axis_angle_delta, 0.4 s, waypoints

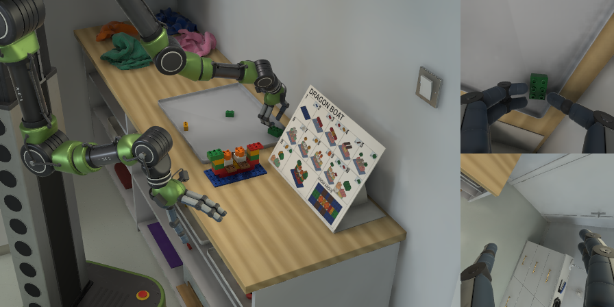R 560 -268 1024, 75 -7 -66, 66 -5 75, 126, tips 0 -75 146, 12 74 147, -12 74 147. L 498 593 810, 0 0 -100, 42 91 0, 26, tips 0 22 129, 12 -21 131, -12 -21 131. Base. Camera 1057 -1452 2106, -28 78 -56, 94 33 0

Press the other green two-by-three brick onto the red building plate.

right position: 0.0 -0.1 0.0; index: 0.0 0.0 0.0; middle: 0.0 0.0 0.0
left position: 0.0 0.1 -2.4; rotation: 0.44 -0.80 0.40 0.5; gripper: 2.6; thumb: 0.0 0.0 0.0; index: 0.0 0.0 0.0; middle: 0.0 0.0 0.0
base: 0.0 0.0 0.0
